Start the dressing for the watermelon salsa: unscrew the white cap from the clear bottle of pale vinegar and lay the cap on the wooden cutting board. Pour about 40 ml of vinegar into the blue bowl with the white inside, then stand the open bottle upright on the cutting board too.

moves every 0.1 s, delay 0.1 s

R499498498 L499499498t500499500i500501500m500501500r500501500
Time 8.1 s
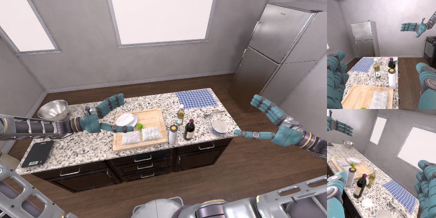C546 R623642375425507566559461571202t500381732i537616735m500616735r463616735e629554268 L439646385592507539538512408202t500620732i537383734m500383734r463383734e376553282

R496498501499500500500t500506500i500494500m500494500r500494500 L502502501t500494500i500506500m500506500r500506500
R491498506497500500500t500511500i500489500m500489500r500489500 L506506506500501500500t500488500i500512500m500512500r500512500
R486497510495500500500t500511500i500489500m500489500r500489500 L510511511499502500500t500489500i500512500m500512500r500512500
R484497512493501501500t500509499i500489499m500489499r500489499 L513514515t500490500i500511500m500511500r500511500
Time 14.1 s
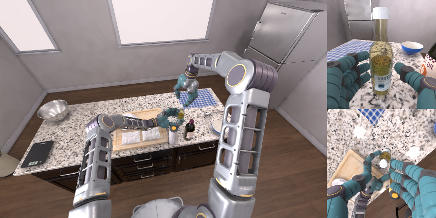C546 R538677449492600506575510435050t500460731i537538734m500538734r463538734e564556338 L538733449590517540540500408066t500550732i537457735m500456735r463457735e417636350

R498509500497508495500t500499501i500501501m500501501r500501501 L500498498t500498500i500501500m500501500r500501500
R498507499497507496500 Lt500492498i500502499m500504499r500503499
R498506499497506496500i500501500m500501500r500501500 Lt500484495i500507497m500509497r500507497
R498504499498504497500 Lt500480494i500511497m500512497r500510497
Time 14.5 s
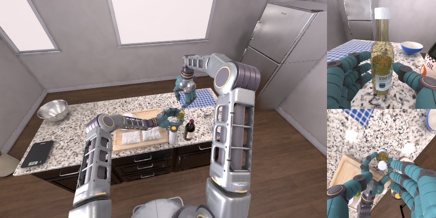C546 R538681450499600500567501426052t500459732i537539735m500539735r463539735e558560343 L538733449590517539540500408061t500546732i537458734m500457735r463458734e417636350

R499502498 Lr500510497
L499498498t500479494i500513497m500513497r500513497
hold
hold
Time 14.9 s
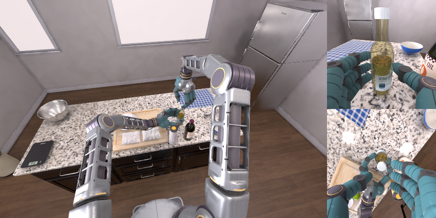C546 R538682449500600500566500425052t500459732i537539734m500539734r463539734e557561344 L538733449590517539540500408060t500546732i537459734m500457734r463459734e417636350

R498502500500504500500
R497507501500507500500
R496511502500509500500
R496513502501510500500
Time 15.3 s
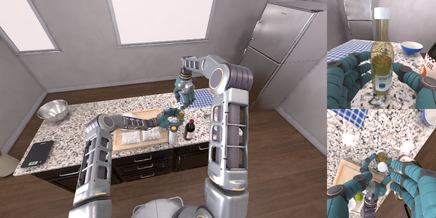C546 R537686451500600499558500418052t500459732i537539734m500539734r463539734e556563345 L538733449590517539540500408060t500546732i537459734m500457734r463459734e417636350

R498514501501508499500
R499513500500504499500
R499512499500501500500
R499510498t500502500i500498500m500498500r500498500
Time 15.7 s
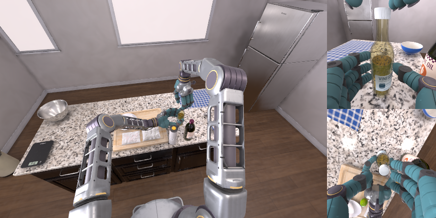C546 R537692451500600499553499415052t500459732i537539734m500539734r463539734e554566348 L538733449590517539540500408060t500546732i537459734m500457734r463459734e418636350

R500507498t500503499i500499500m500499500r500499500
R499505498501500500500t500501500i500498500m500498500r500498500
Rt500503499
Rt500507498i500497499m500497499r500497499
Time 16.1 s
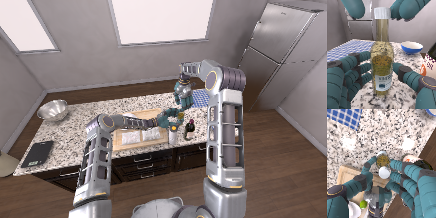C546 R537695451500600500553500415049t500461732i537537734m500537734r463537734e554566348 L538733449590517539540500408060t500546732i537459734m500457734r463459734e417636350

Rt500500501i500499500m500499500r500499500
Rt500500501i500498500m500498500r500498500
Rt500502502i500496501m500496501r500496501
Rt500504500
